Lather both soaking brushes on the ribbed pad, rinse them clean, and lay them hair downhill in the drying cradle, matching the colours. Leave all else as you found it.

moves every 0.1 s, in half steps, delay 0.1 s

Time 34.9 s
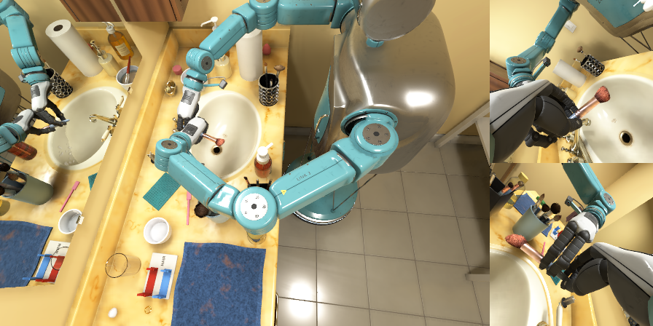C565 R439672364474595481468473409005t516536625i522557626m505557625e507627446 L450675359492593536460530414010t515466624i521441625m504441625e497632280

hold
Rt502510496i499493497m500497499
Rt499500500i500499500m500499500
Rt500499500i500501500m500501500
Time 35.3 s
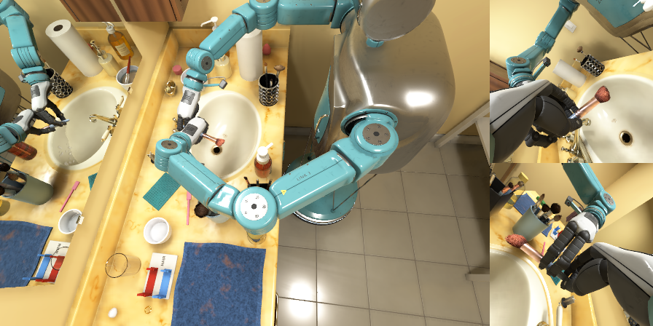C565 R439672364474595481468473409006t516536625i522557626m505557625e507627446 L450675359492593536460530414010t515466624i521441625m504441625e497632280

Rt500499500i500502500m500502500
Rt500499500i500502500m500503500
Rt500498500i500503500m500503500
Rt500494500i500506500m500506500
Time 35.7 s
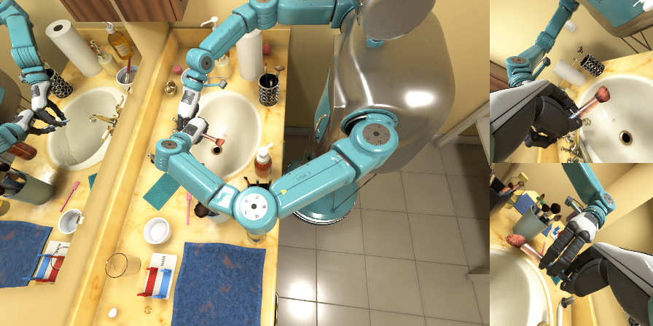C565 R439672364474595481468473409010t515534625i522559626m505559625e507627446 L450675359492593536460530414010t515466624i522441625m504441625e497632280

Ri500504500m500504500
Rt500497499
hold
Ri499500500m499500500
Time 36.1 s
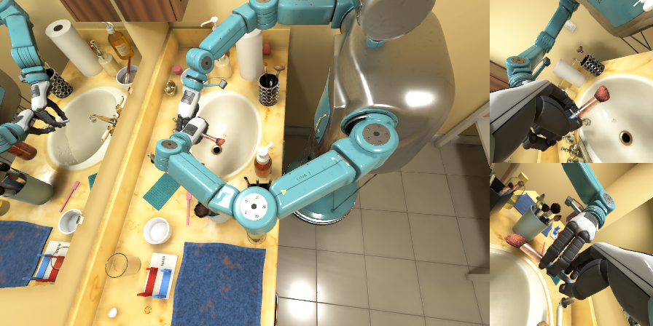C565 R439672364474595481468473409020t515529625i522564626m505564625e507627446 L450675359492593536460530414010t516466624i522441625m504441625e497632280

hold
hold
hold
R506486503
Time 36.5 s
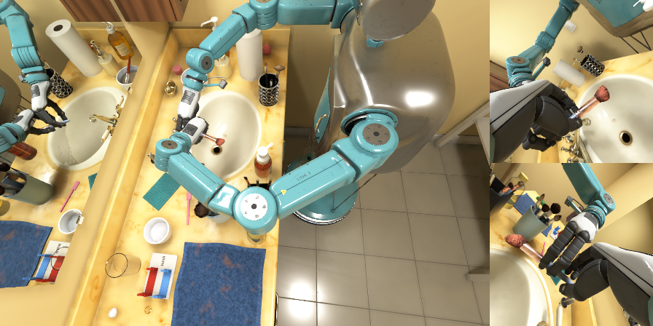C565 R439672364474595481468473409020t515529624i521564626m504564625e507627446 L450675359492593536460530414010t516466624i522441625m504441625e497632280

R511460509
R515442513
R517440511
R513456507 L504504487496492504500
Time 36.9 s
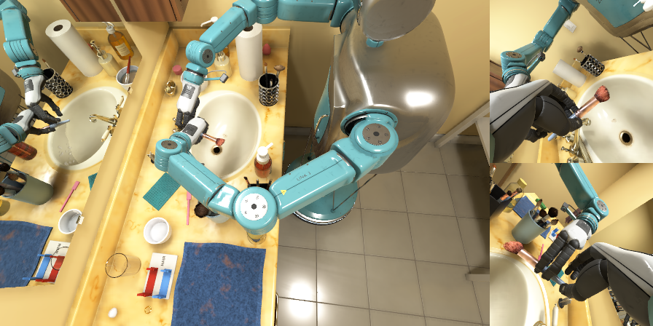C565 R441665366474595481468473409020t515529624i521564626m504564625e508623449 L450675359492593536460530414010t516466624i522441625m504441625e497632280

R507478504 L510510468489476508500e531478449
L507514448482460513500
R501500499 L496518436477450517500t501484495
L475522435476444515500
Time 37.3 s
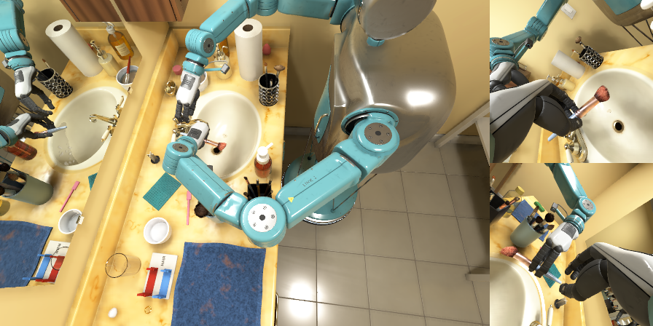C565 R443658367474595481468473409020t515529624i521564626m504564625e509619451 L451677352481595526473521406010t516466624i522441625m504441625e503628271

L451522439476440513500
L431522444477438511500e499460504
L414518450480438511500e483458525
L404514454480438511500
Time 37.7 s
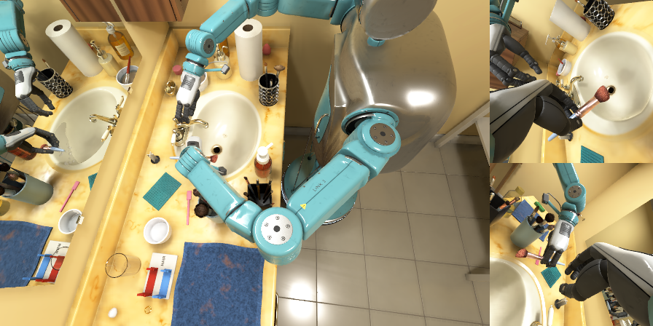C565 R443659367474595481468473409020t515529624i521564626m504564625e509619451 L441682338467594498514503401010t516466624i522441625m504441625e508621266

L403510456480438514500
L405510458479438518500
L408508461477438520500
L411510464479440521500
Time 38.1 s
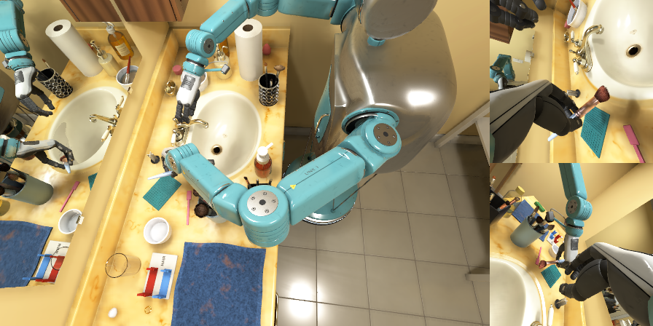C565 R443659367474595481468473409020t515529624i521564626m504564625e509619451 L421684327465588469556493417010t516466624i522441625m504441625e501616276

L417516464479442521500
L431526470480450520500
L451540478484464515500
L472538486491478511500
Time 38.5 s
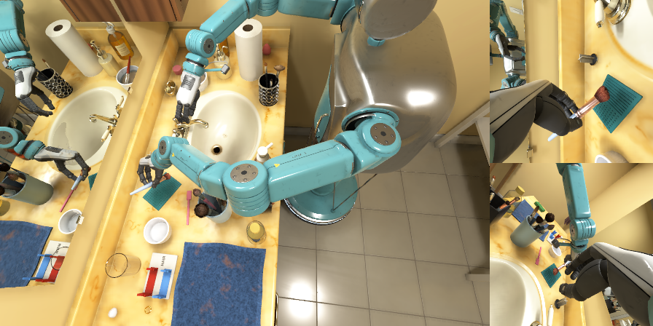C565 R442659367474595481468473409020t515529624i521564626m504564625e509619451 L404687319471577444585493447010t516466624i522441625m504441625e492621292

L489522494
hold
hold
hold
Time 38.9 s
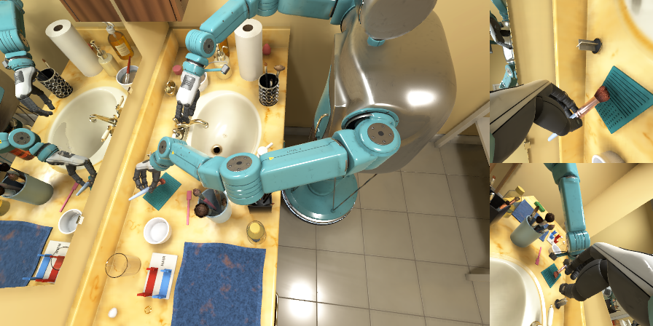C565 R443659367474595481468473409020t515529624i521564626m504564625e509619451 L401692317473574438590496456010t516466624i522441625m504441625e490626298

L504514499496500499500e499500504
L509524497496502499500e496506504
L506524500496502499500e501508501
L501514499e500504506
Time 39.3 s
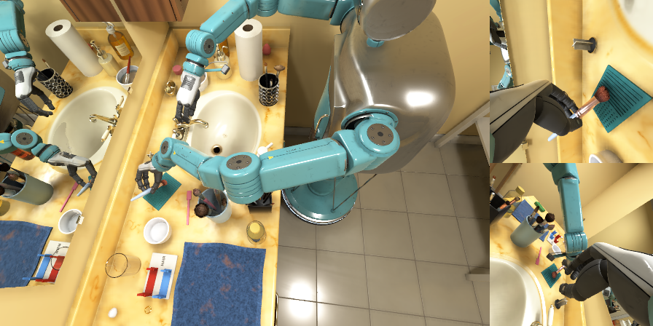C565 R442659367474595481468473409020t515529624i521564626m504564625e509619451 L402695316473573437589494456010t516466624i522441625m504441625e490626298

L500512500500500500500e500508503
L497510497e501504501
Le500504500
L500502500
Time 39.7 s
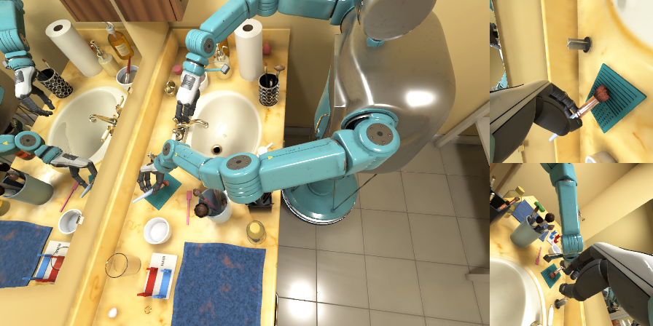C565 R443659367474595481468473409020t515529624i521564626m504564625e509619451 L402697316473573437589494455010t515466624i521441625m504441625e490628299

hold
hold
R490512510501518499500t500498500i500503500m500503500e503476500 L493500507
R477524520501538496500t500492500i500508500m500509500e504460496 L487502515
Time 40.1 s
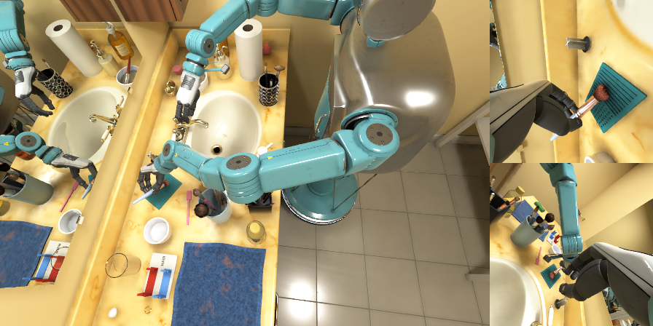C565 R443659367474595481468473409020t515529624i521564626m504564625e509619451 L402697316473573437589494455010t515466624i521441625m504441625e490628299

R469536522501550496500t500492500i500509500m500509500e503448477 L476502521
R465544518500554494500 L473502521
R459552512497556494500e496484453 L493500504
R455560508493558496500e489524455 L520500486
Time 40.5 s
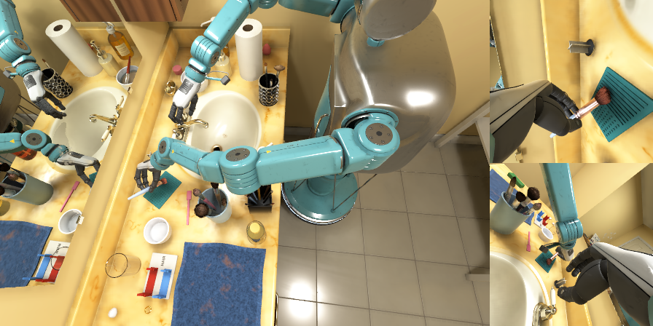C565 R437666371473596491439475425036t515522624i521573626m504573625e510610447 L397698320473573437589494455010t514467624i521442625m504441626e489631306

R456566504487556501500 L535502476
R459564501480552508500 L538500476e512494444
R465566501472548517500 L537500478
R469564500466544522500 L531500480
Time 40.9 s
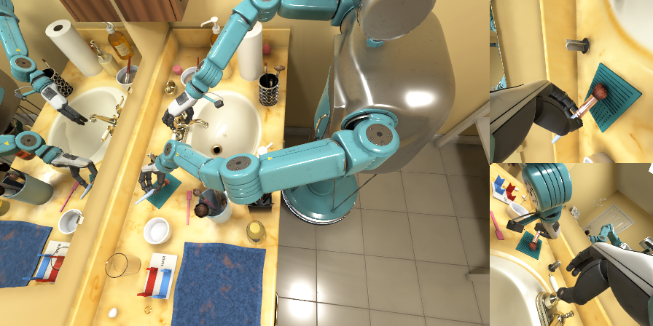C565 R427679372470595494415470456038t515521624i521574626m504573625e507618439 L403698316473573437589494455010t516467624i521442625m504442625e490628297

R470562498470532524500 L506500494t500483493
R472556497477520520500e511602483 L480502511
R483536497489510511500e511568486 L463502522
L462500524
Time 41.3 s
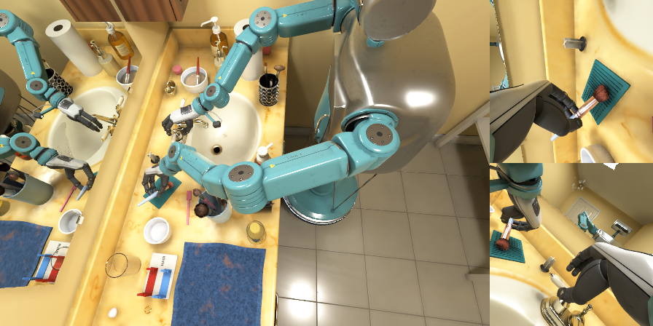C565 R420692371454587484414451485038t515521624i521574626m504573625e508640437 L405698315473573437589494455010t515466624i521442625m504441625e491629294

L463500522
R500502500 L469500520
L493502504
L521502487
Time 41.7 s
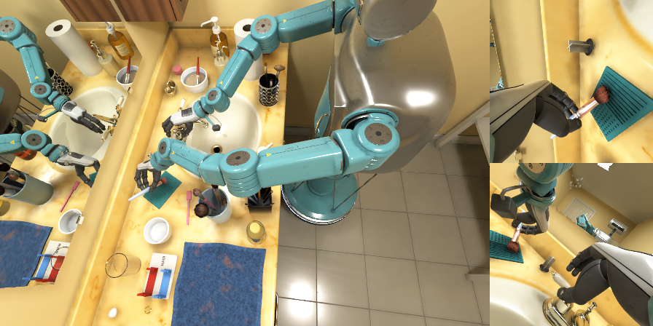C565 R420693371452586483415450487038t515521624i521574626m504573625e509643436 L397698319473573437589494455010t514466623i522442625m504441625e489632305

L535500476
L538500476
L537502478
L531502480
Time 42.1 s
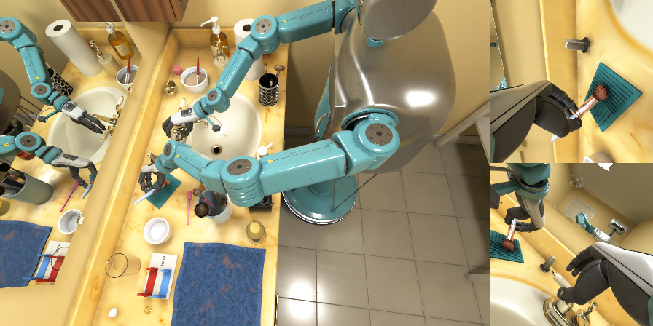C565 R420694371452586483415450487038t515521624i521574626m504573625e509643436 L403698316473573437589494455010t515466623i522442625m504442625e491630296

L506500494
L479500513e491502528
L465502524e487504549
L462500524t503484495e488512551
